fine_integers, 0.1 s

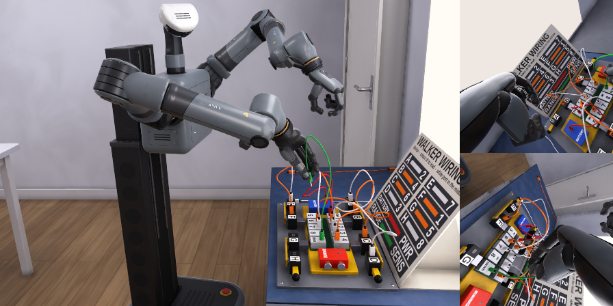R 511 -283 221, 54 -12 -83, 2 99 -13, 0, tips 16 39 123, 24 51 124, 6 59 125, -13 50 121. L 549 -78 334, -7 0 -100, -96 26 7, 7, tips 17 -30 107, 25 -62 109, 6 -43 75, -13 -40 66. Base. Camera 609 -1358 623, -26 92 -30, 97 26 -5
51059,-28339,22123,-288,25684,-1742,0,1615,3943,12278,2387,5145,12432,560,5871,12491,-1282,4981,12082,54912,-7760,33417,18790,-24494,-637,655,1694,-2974,10748,2534,-6227,10909,560,-4332,7457,-1313,-4043,6647,0,0,0

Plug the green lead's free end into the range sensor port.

49077,-30569,21264,438,26112,-828,0,2110,6668,10982,2291,3779,11815,560,4285,11617,-1326,4971,12083,54596,-6317,33302,19184,-24231,-641,706,1683,-2972,10781,2543,-6220,10913,560,-4352,7387,-1326,-4080,6655,6,-1,3
